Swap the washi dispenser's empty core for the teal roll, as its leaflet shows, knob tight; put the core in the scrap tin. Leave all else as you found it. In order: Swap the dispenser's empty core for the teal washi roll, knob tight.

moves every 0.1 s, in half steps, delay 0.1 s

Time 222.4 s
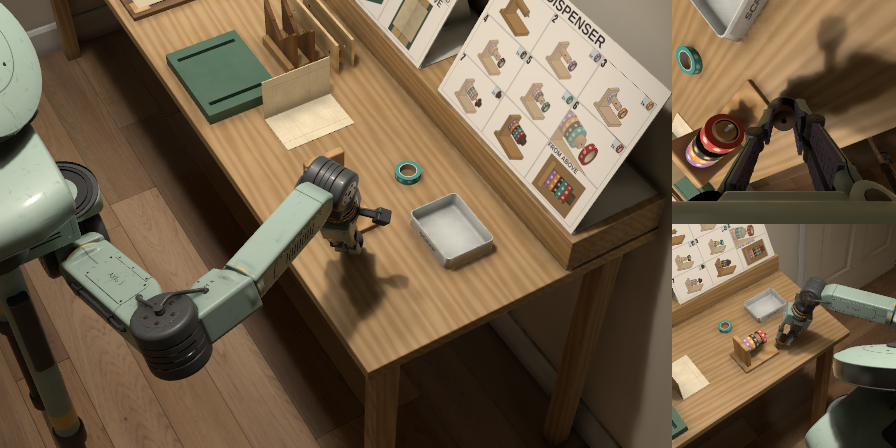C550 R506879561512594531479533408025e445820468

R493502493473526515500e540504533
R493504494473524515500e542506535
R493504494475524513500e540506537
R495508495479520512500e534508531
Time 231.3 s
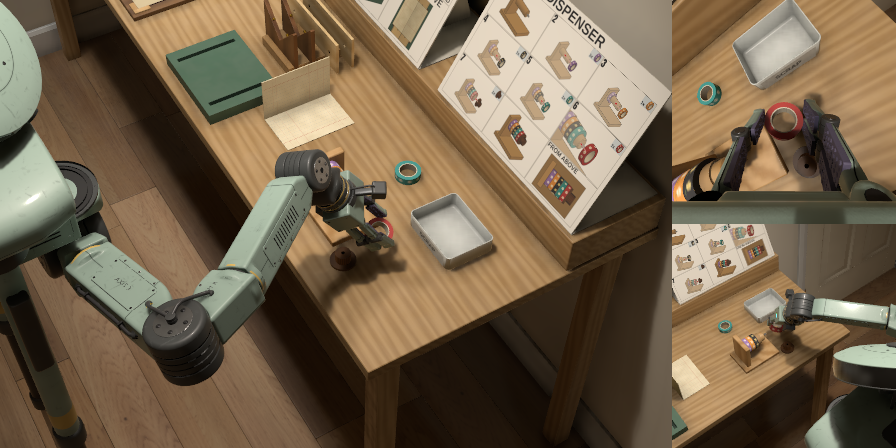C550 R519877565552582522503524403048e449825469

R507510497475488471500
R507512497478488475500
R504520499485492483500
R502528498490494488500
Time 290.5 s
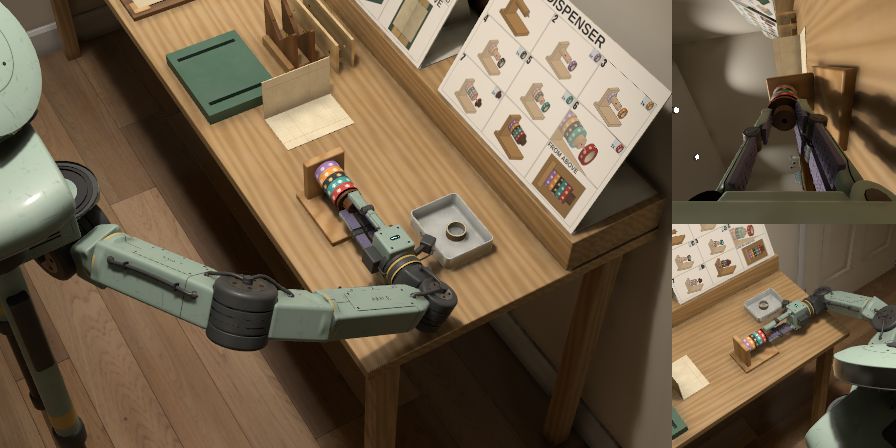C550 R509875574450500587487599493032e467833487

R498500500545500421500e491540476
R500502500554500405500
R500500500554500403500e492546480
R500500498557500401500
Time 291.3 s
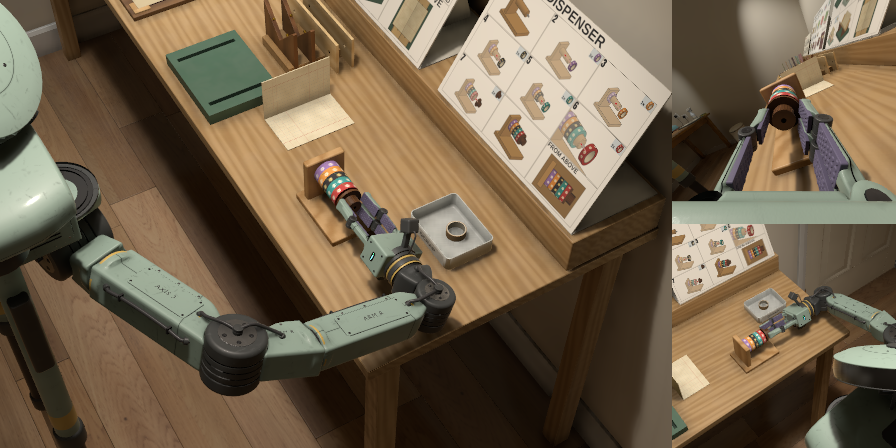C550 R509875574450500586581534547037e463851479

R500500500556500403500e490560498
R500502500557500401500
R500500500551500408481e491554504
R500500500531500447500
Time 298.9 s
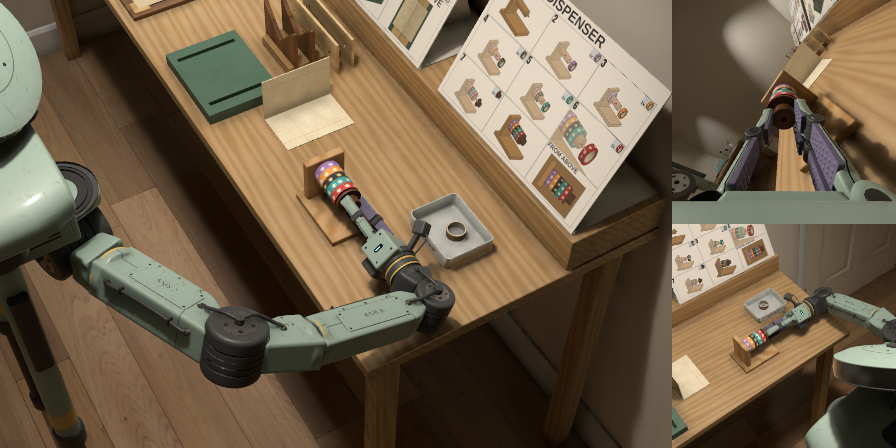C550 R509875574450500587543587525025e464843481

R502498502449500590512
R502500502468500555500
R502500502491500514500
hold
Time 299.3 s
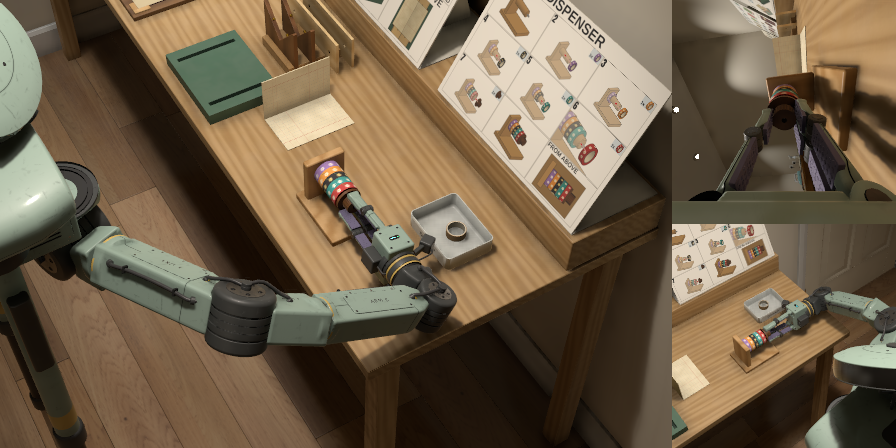C550 R509875574450500586487599493030e467834486

hold
hold
hold
R500500500524500460500e496514491
R500500500547500420500
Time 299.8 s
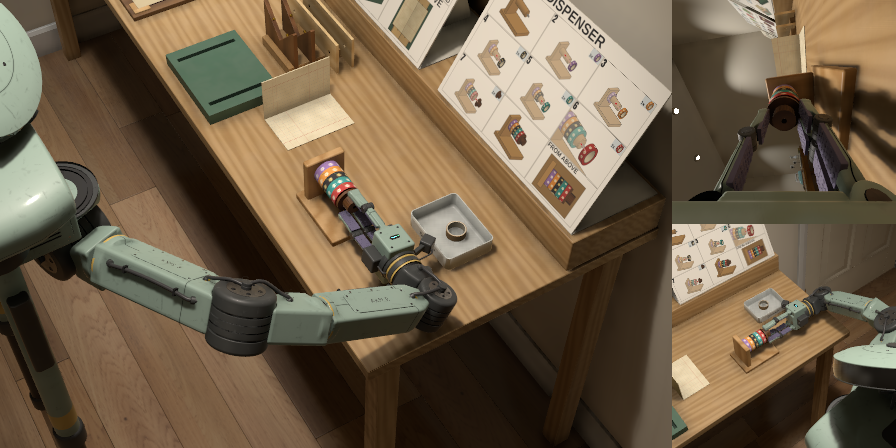C550 R509875574450500586488599493037e467834486

R500500498556500403500
R500500498554500403500e488550477
R500500500556500403500
R498500500556500403500
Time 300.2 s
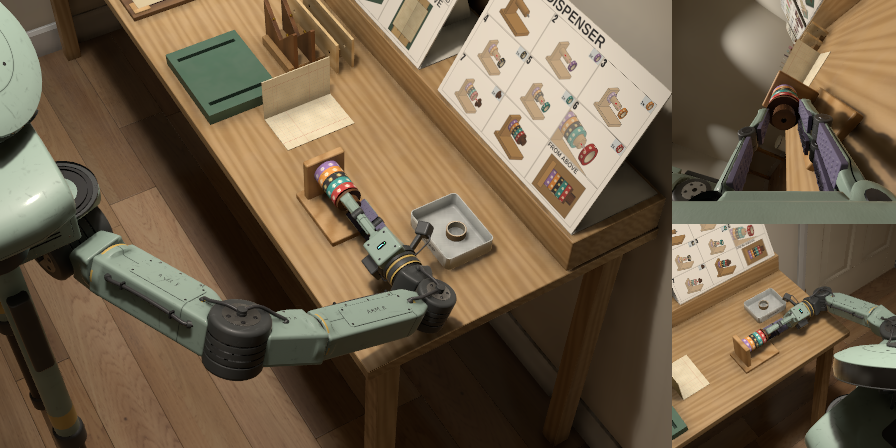C550 R509875574450500586549583528037e465844482

R500500500556500403500e488554487
R500500500554500403500
R500500500556500403500e491554496
R500500500556500405500
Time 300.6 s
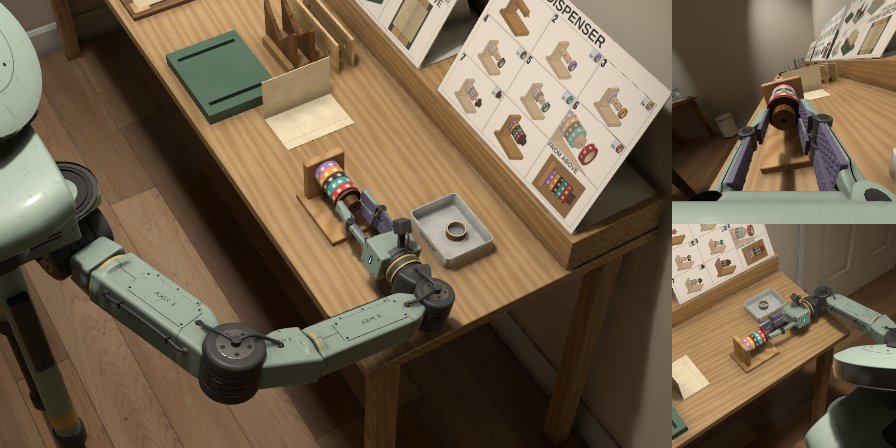C550 R509875574450500586586513550037e462856479

R500500500556500403500e489558502
R500502500551500410481
R500502500531500447500
R500500500506500493500
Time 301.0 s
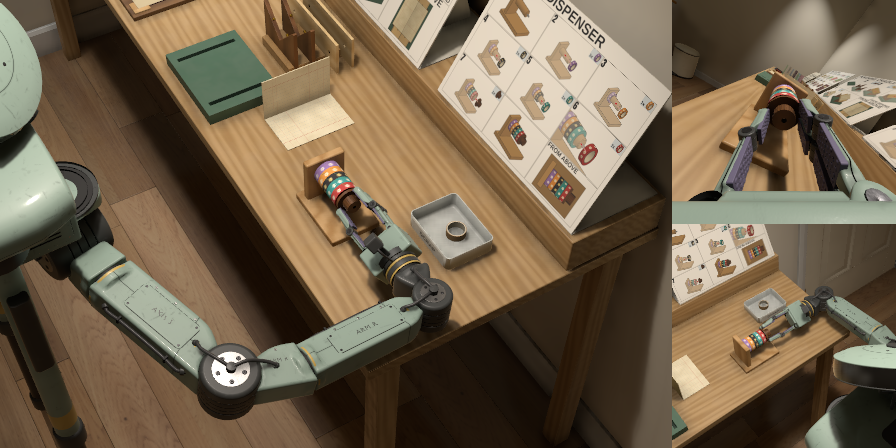C550 R509875574450500586568438540036e460868479

R500498500475500542500e503470495
R500500500454500578500
R500500500446500595500e509440496
R500500500446500597500
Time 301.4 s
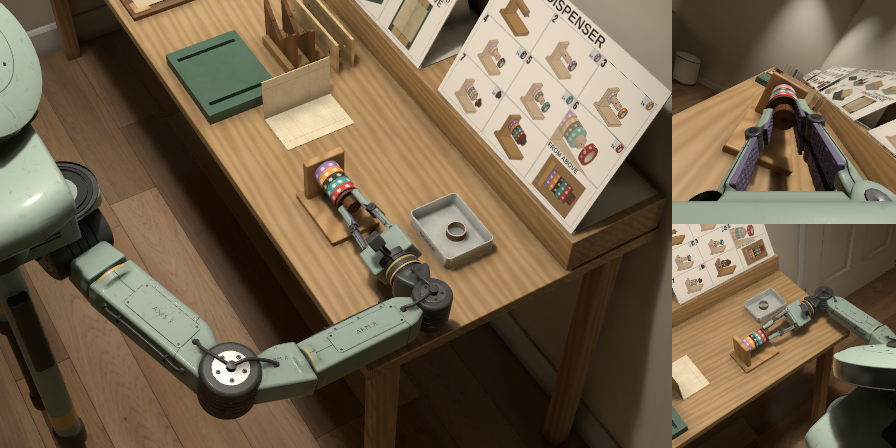C550 R509875574450500586579461546026e460865479

R500498500443500599490e513432505
R500498500444500597500
R500498500444498597500
R500498500444498595500
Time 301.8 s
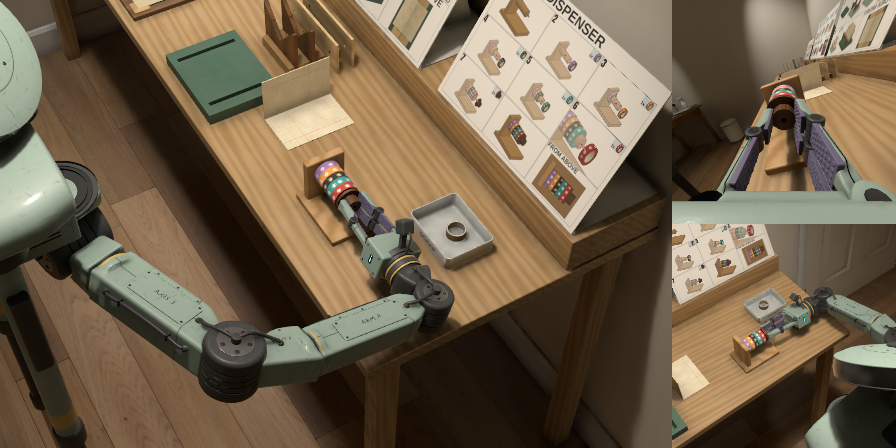C550 R509875574450500587579542546025e463851479

R500498500444500595500e516440522
R502498500444500595500
R502498500444500597500e516444530
R502500500449500590512
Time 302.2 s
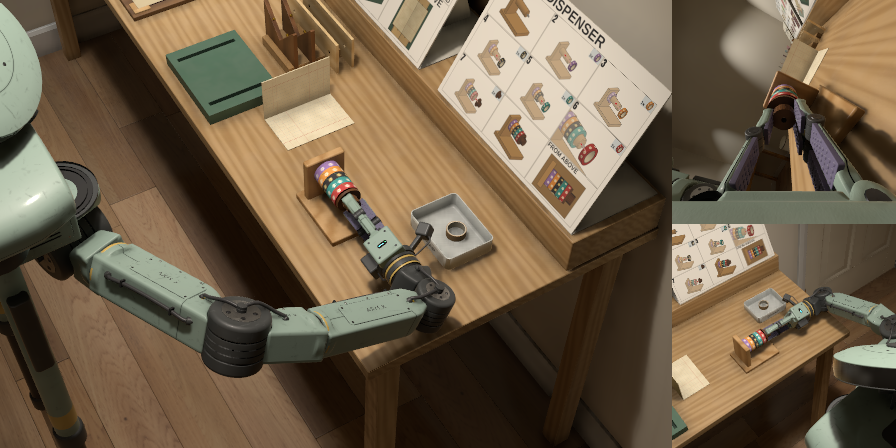C550 R509875574450500587527595516025e465840483

R502500500469500553500
R502500500496500507500
R502500500525500458500e498518491
R502500500545500421500
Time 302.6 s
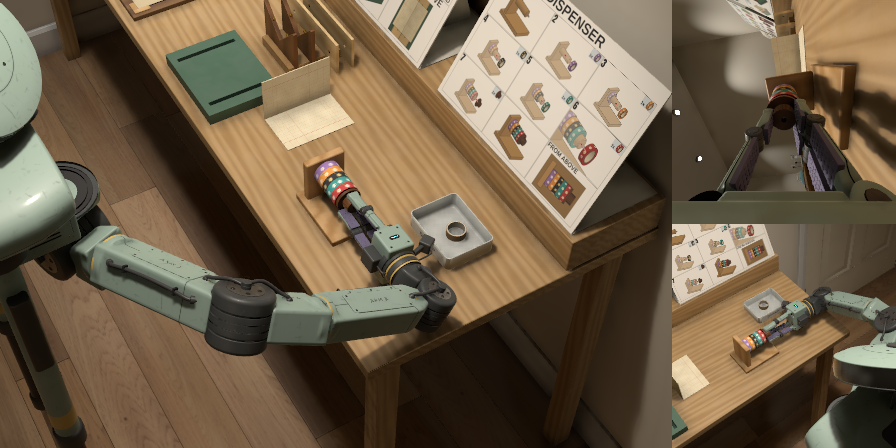C550 R509875574450500586488599493025e467835486

R500500500556500405500e487546475
R498502500556500403500
R500500500557500401500e486554479
R500500500557500401500
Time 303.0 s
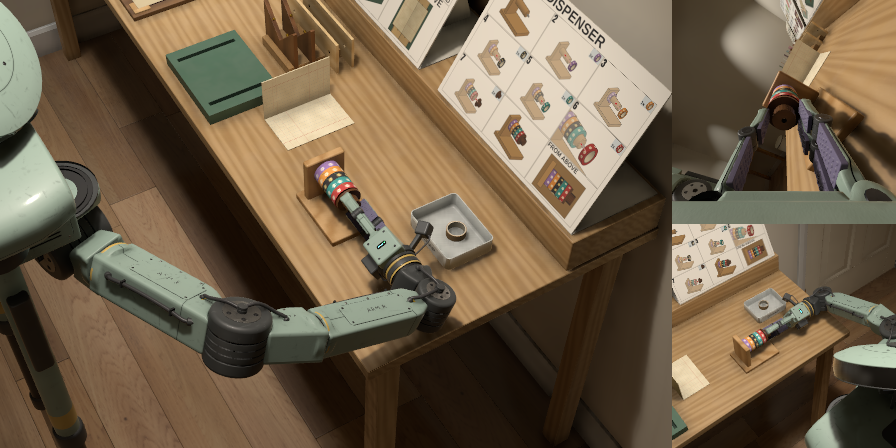C550 R509875574450500586548583528037e465843482

R500500500556500403500e488558487
R500500500556500403500
R500500498556500403500e491558496
R500502498556500403500
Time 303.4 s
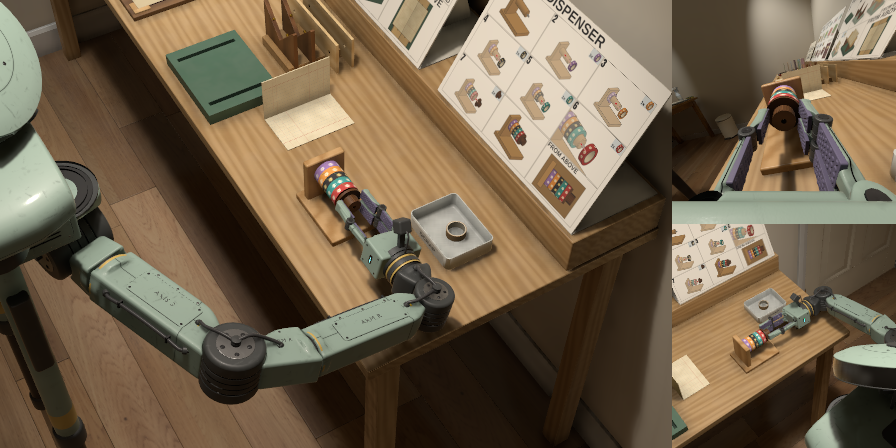C550 R509875574450500586586514550037e462856479

R500500500554500403500e489558502
R500500500551500410481
R500500500531500447500e495528503
R500502500506500491500
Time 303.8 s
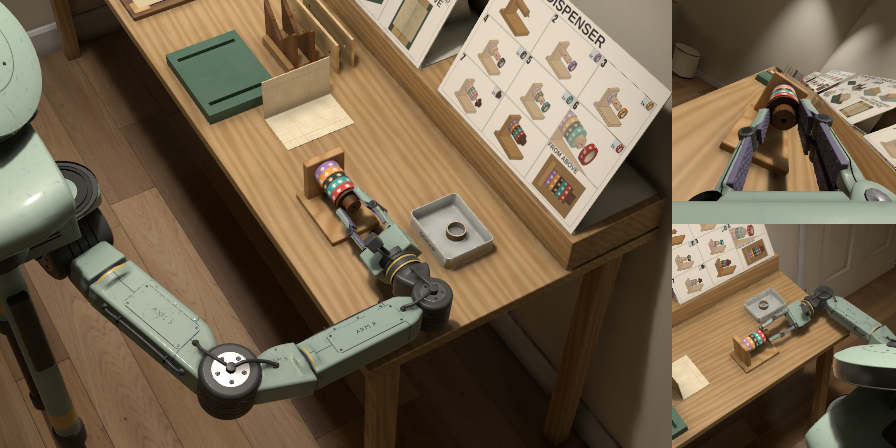C550 R509875574450500586568439540037e460868479

R500500500475500542500
R500500500455500579500e507452495
R500498500446500597500
R500498500444500595500e510438500
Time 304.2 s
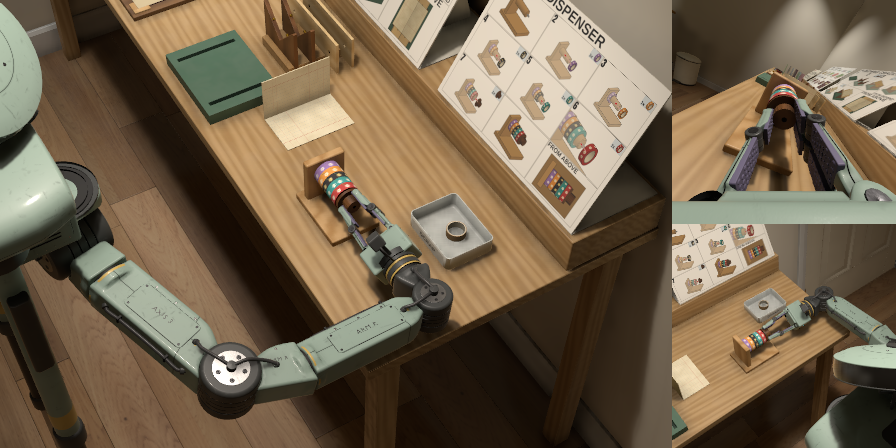C550 R509875574450500586579461546026e461864479

R500498500443500599490
R500498502444500597500e514438509
R500498502444500597500
R500498502444500597500e515440517
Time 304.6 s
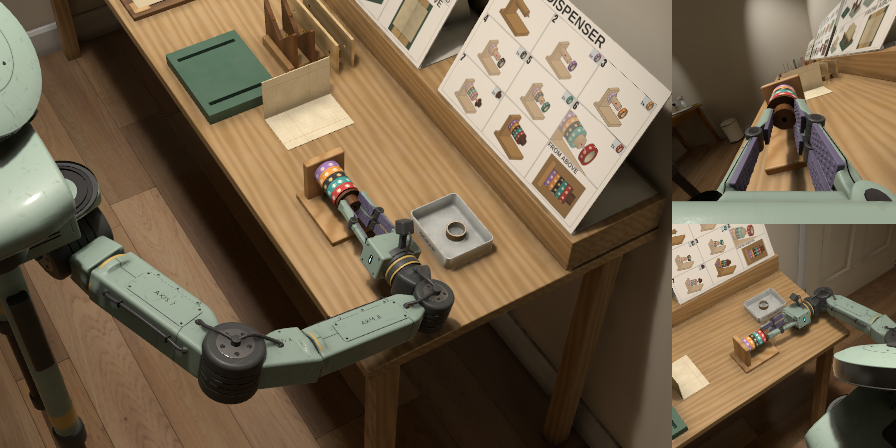C550 R509875574450499586579541546025e463852479

R502498502444500597500
R502498502444500595500e515442526
R502500502446500595500
R502500502449500590512e511454527
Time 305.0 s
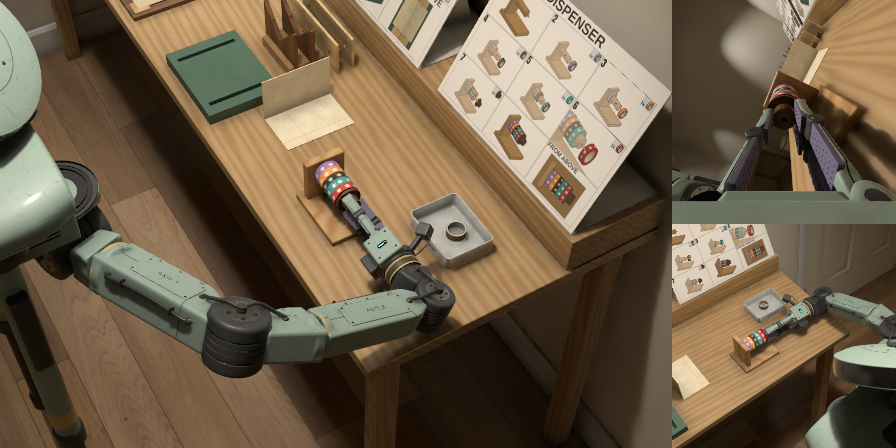C550 R509875574450500587527595516025e465840483

R502500502468500555500
R500500502494498509500
R500500500519500467500
R500500500534500442500
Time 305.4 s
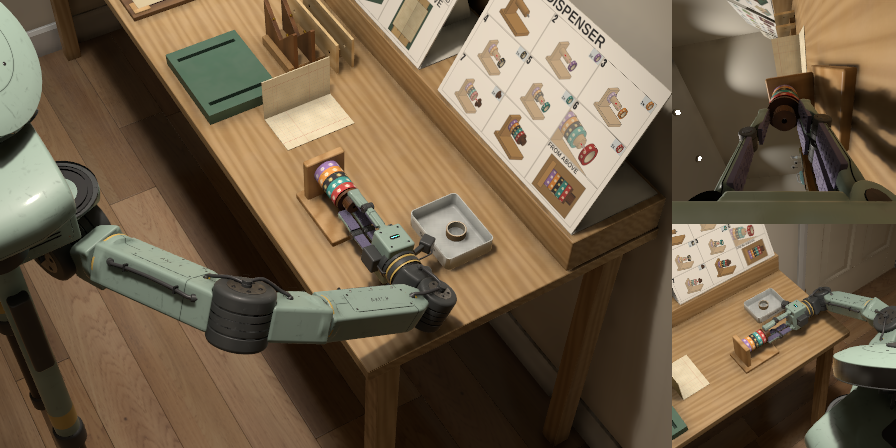C550 R509875574450500586488599493037e467834486

R500502498541500431500e491534482
R500500500541500427500
R500500500541500427500
R498500500541500427500e491540484
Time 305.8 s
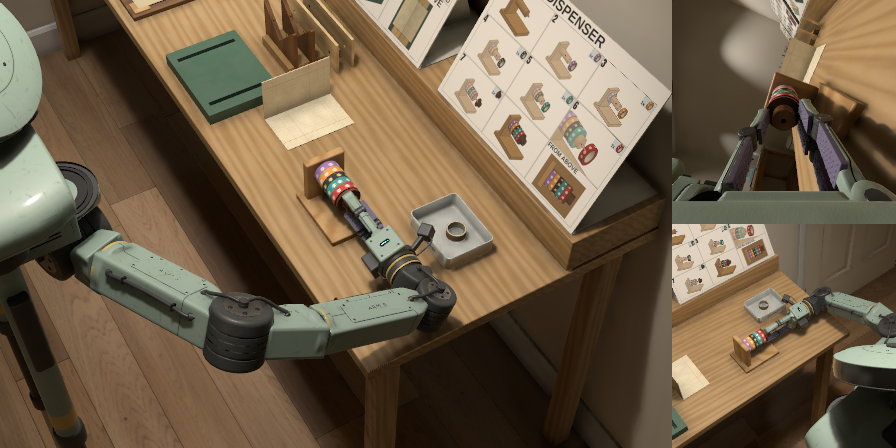C550 R509875574450500586535592520037e465841483

R500502498543500427500
R500500500538500432481e492534490
R500500500522500462500
R500498500503500496500
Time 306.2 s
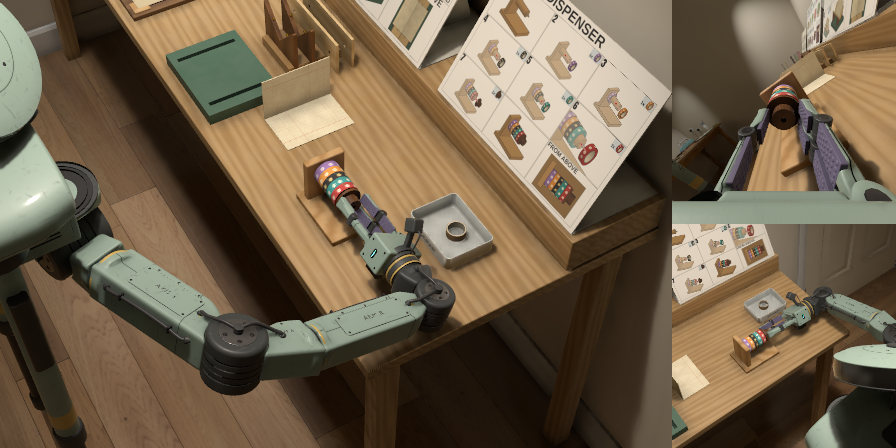C550 R509875574450500586574552543036e463850480

R500502500481500533500
R500500500466500558500
R500500500459500573500e507452514
R500500500456500575500
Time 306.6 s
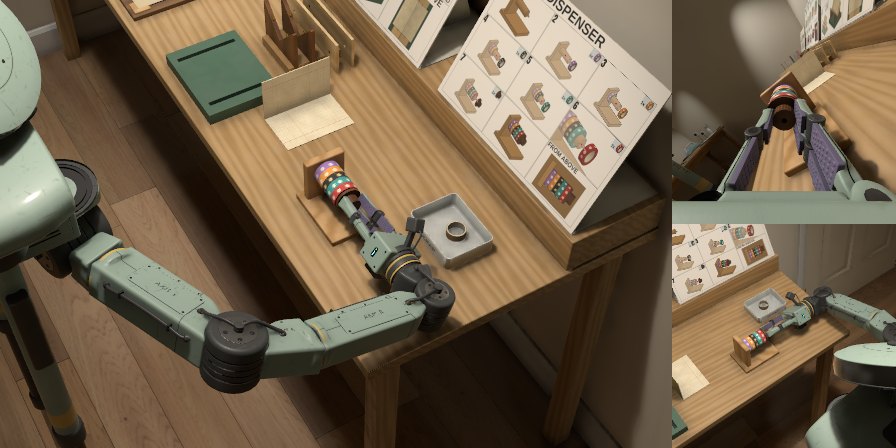C550 R509875574450500586564567537026e464847480

R500500500457500573490
R500500500457500573500e512458521
R500500500457500573500
R500500500462498566512
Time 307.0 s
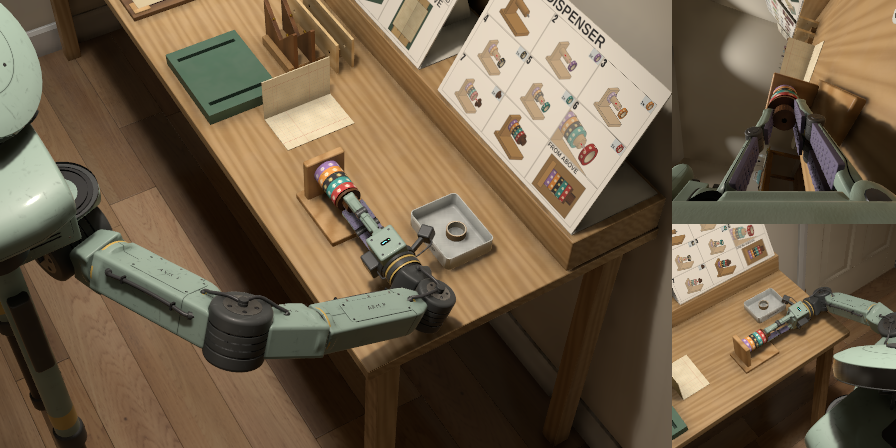C550 R509875574450499587516598510025e466838484

R500500500478498538500
R500500500494500507500
R500500500
hold
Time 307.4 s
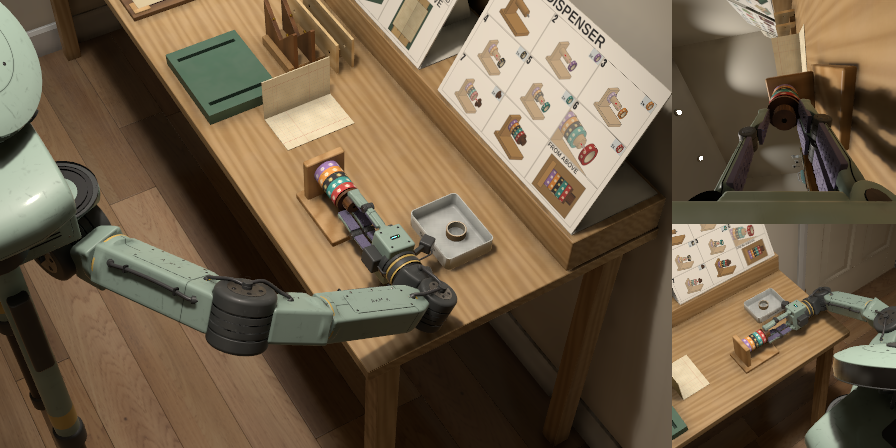C550 R509875574450500586487599493038e467834486

hold
R500500500522500462500e496514491
R500500500544500425500
R500500500551500410500e490544478
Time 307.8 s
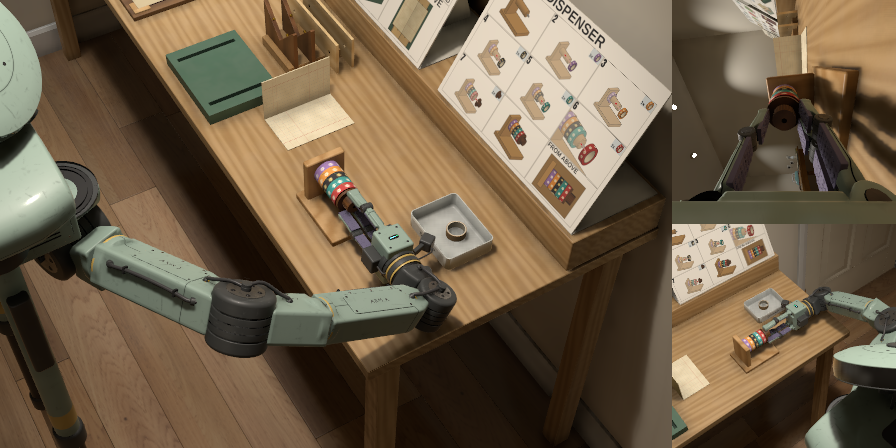C550 R509875574450500586499600499037e466836485

R500500500554500407500
R500500500554500407500e489550482
R500500498553500409500
R500500500553500409500e488548487
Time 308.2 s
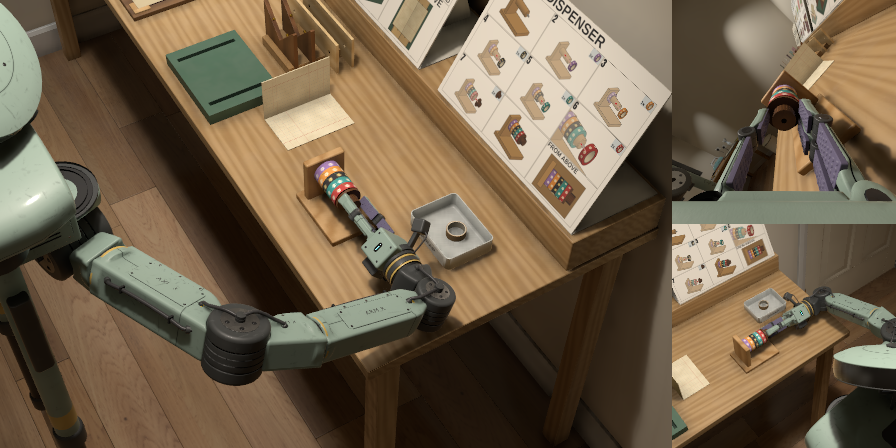C550 R509875574450500586560572535037e464846481

R500500500554500407500
R500500500553500409500
R500502498548500416476e487552493
R500500500529500449500
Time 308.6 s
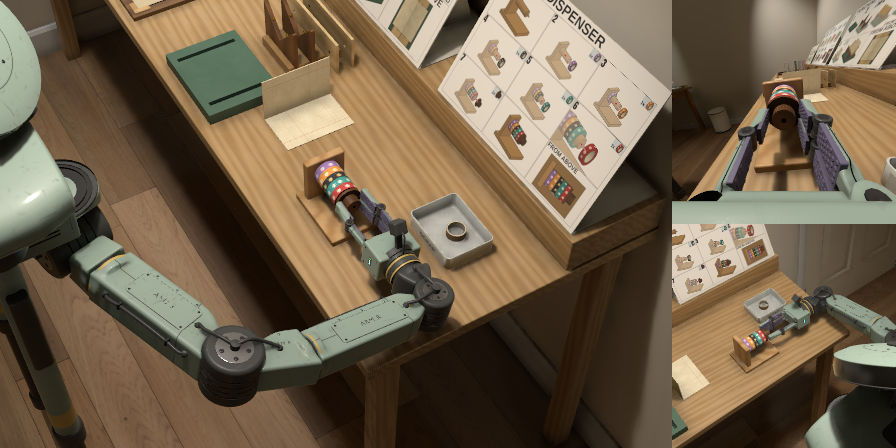C550 R509875574450500586586503550037e462858479

R500500500509500486500
R500500500499500504500
R500500500
hold
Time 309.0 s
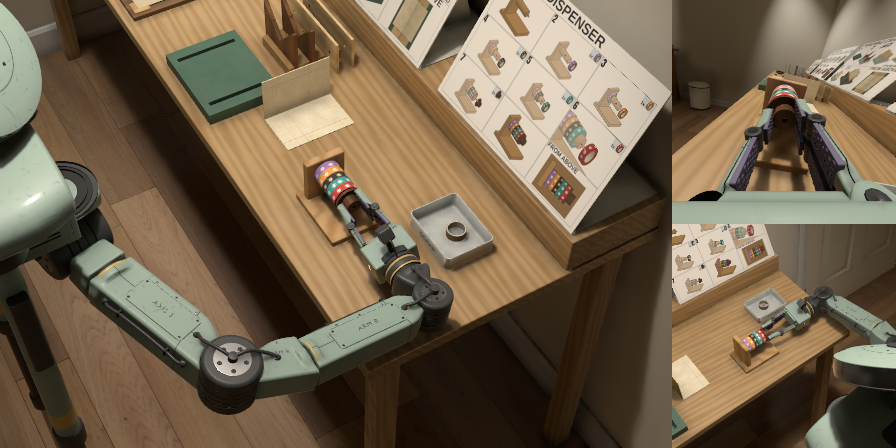C550 R509875574449500586584478549026e461861478

hold
hold
hold
R502500500488500520500
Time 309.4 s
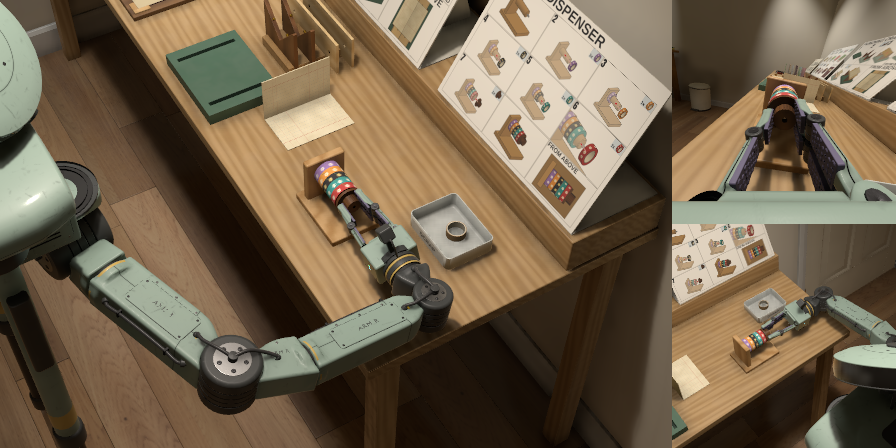C550 R509875574450500586584479549025e461861478

R502500500478500540500e504474501
R502500500474502548500
R502500500472500547500
R502500500472500549500e509466506
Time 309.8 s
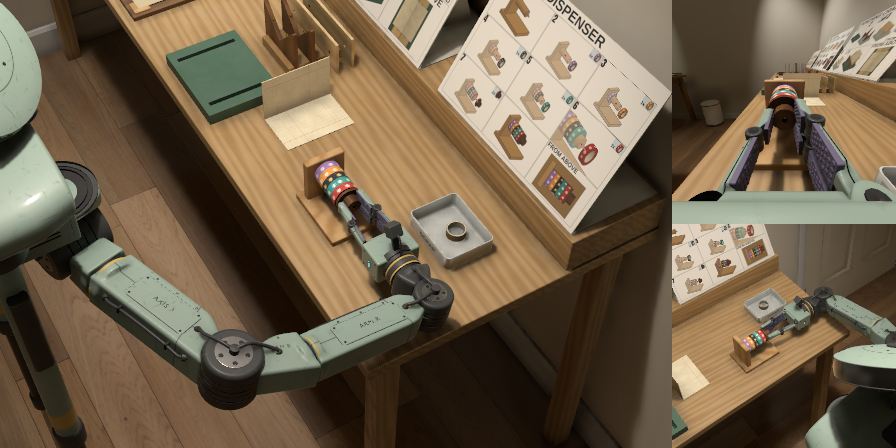C550 R509875574450500586586506550025e462857479

R502500500472500549500
R502500500470500549500
R502500500472500547500
R502500500472500547500
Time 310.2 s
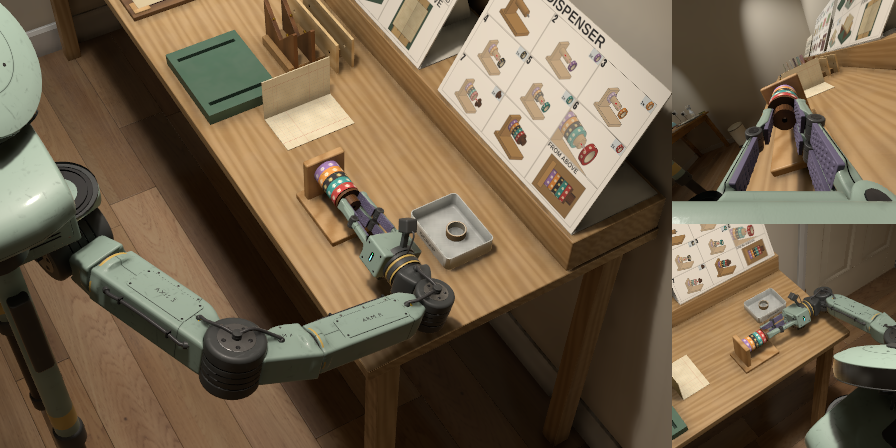C550 R509875574450500586577546545025e463851479

R502500500470500549500e506464509
R502500500471500551500
R502500500472500547500
R502500500478500536500e504474509
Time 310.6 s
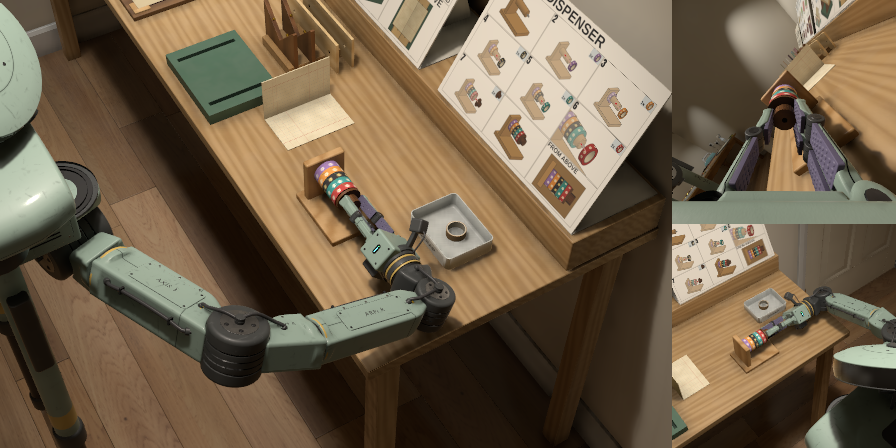C550 R509875574450499586555577532025e464845481

R500500500509500484500
hold
hold
hold
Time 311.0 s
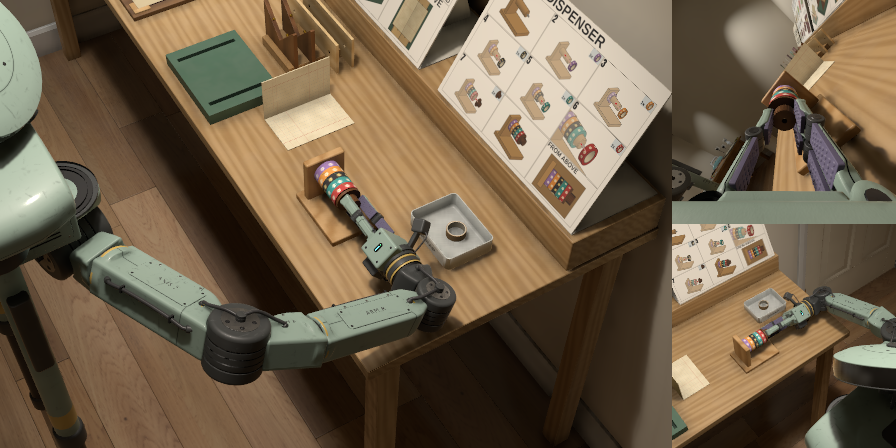C550 R509875574449500586554578532025e464845481

hold
R498502500487500524500
R498502500472500547500
R498502500466500558500e507464514
R498502500468500555500
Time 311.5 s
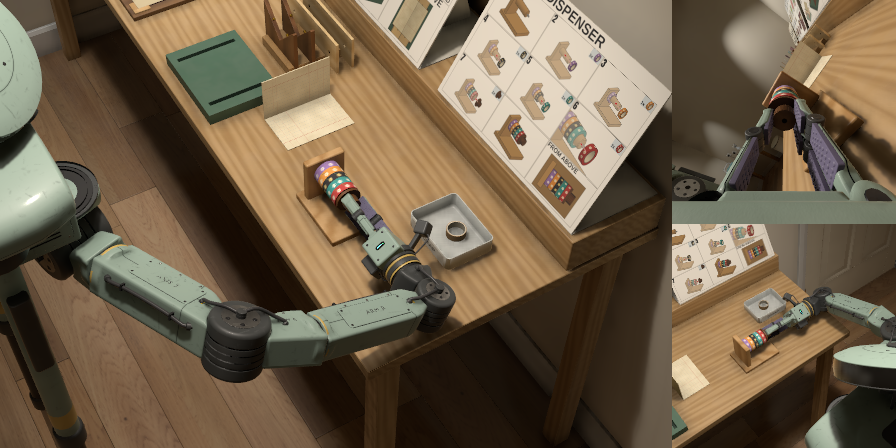C550 R509875574450499587540588524025e465843482

R498502500478498536500
R496502499489498516500
hold
hold
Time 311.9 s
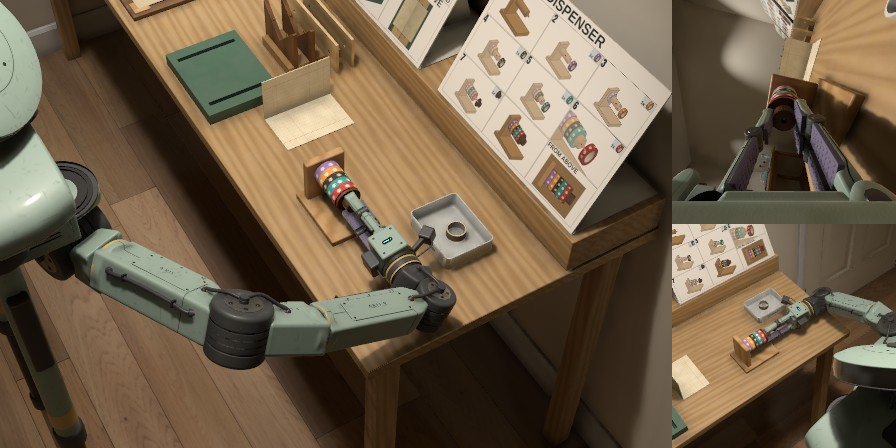C550 R509875574450500587517598510026e466839484

R500500500500500500500
hold
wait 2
R500500500500500500514
hold
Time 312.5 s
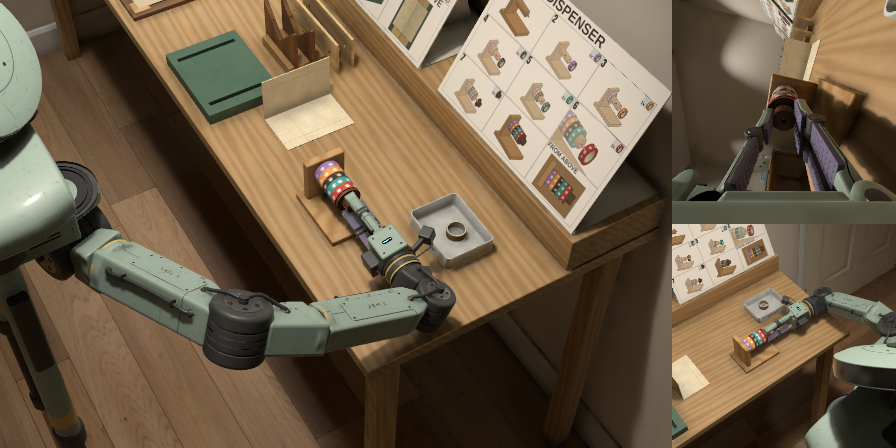C550 R509875574450500587517598510026e466839484

hold
hold
hold
hold
R511498478497498504500
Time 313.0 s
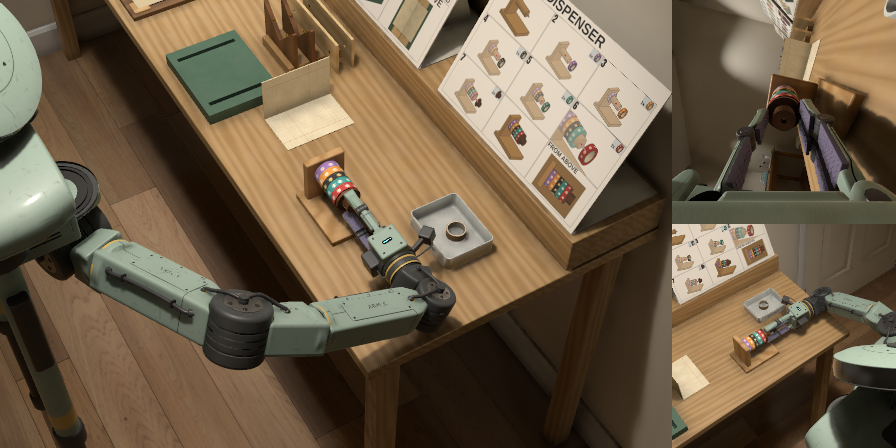C550 R509875574450500587517598510040e466839484

R521492455497498504540
R524480450498498491500
R519466459498498479500e493472496
R508464471498498471500e491460496
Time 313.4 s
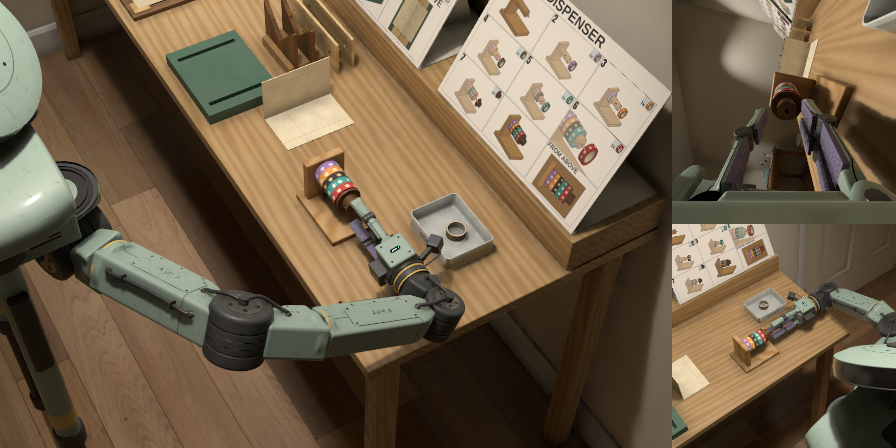C550 R513873567449502586518598509047e465838483

R500472482497496467500
R498476487497496465500
R498474487497496463500
R496476487497496465500
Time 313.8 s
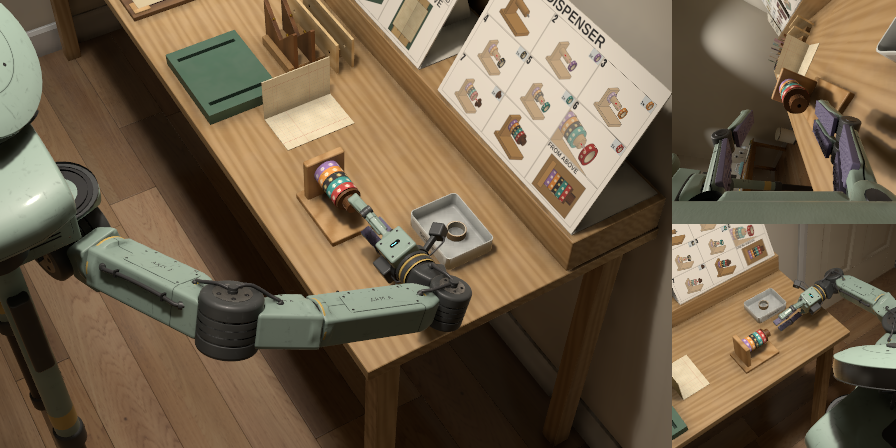C550 R514866562450515585541591508080e463830482

R498476487497496465500
R498476487497496465500
R498476487497496465500
R498476487497496465500e475480481
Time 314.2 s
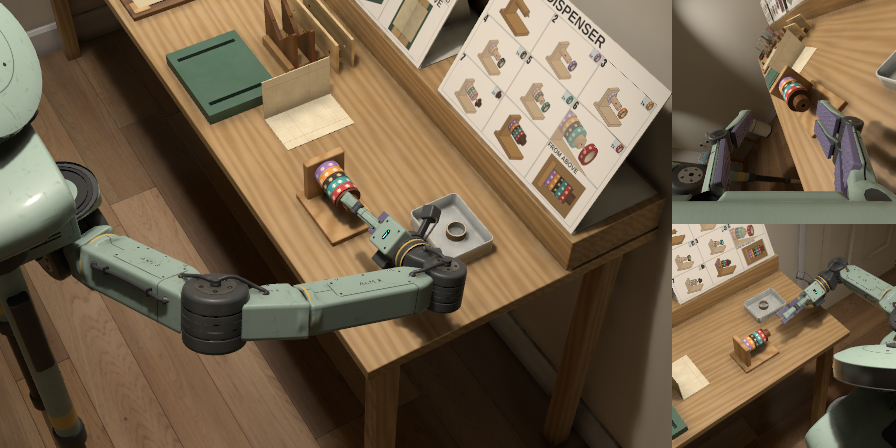C550 R513861560453530583563577507080e458823480

R498476487495496464500e476492477
R499476485495496464500e473498474
R499476485497496465500e473502474
R498474487497496465500e473502474
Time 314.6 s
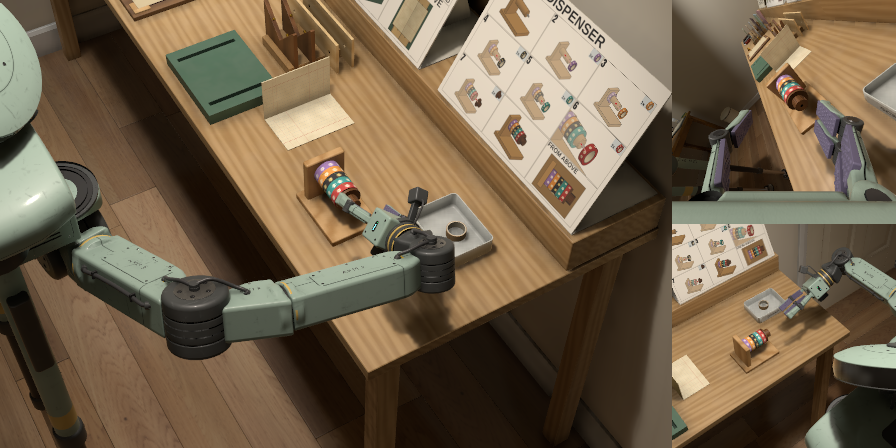C550 R513856557461544581581558507080e453820475

R498476487497496467500
R498482489497496473500
R500486492500498482500
R500494498500498492500
